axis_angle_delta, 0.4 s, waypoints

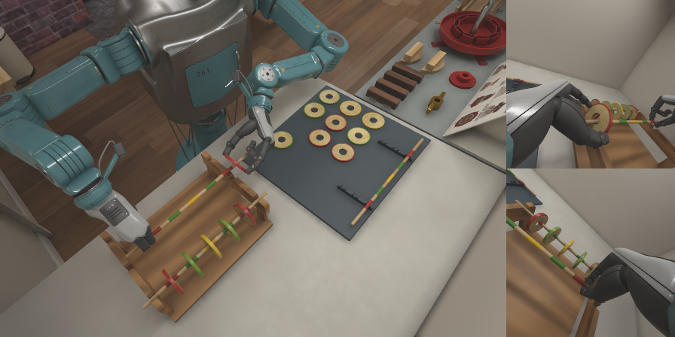R 575 -436 146, 0 0 -100, 99 12 0, 0, tips 15 36 124, 16 55 125, 6 44 67. L 545 -174 150, 11 -92 -37, -99 -12 0, 41, tips 15 -7 125, 15 -83 126, 6 -44 66. Base. Camera 921 -379 742, -47 30 -83, 62 78 -7

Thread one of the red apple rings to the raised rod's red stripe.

right position: 0.1 0.0 -1.3; thumb: 0.0 0.7 -0.2; index: 0.1 -0.7 -0.2; middle: 0.0 0.0 0.0
left position: 0.7 -5.7 -1.2; rotation: 1.00 0.08 -0.01 6.7; gripper: 2.6; thumb: 0.0 -0.4 0.0; index: 0.0 0.5 0.0; middle: 0.0 0.0 0.0
base: 0.0 0.0 0.0
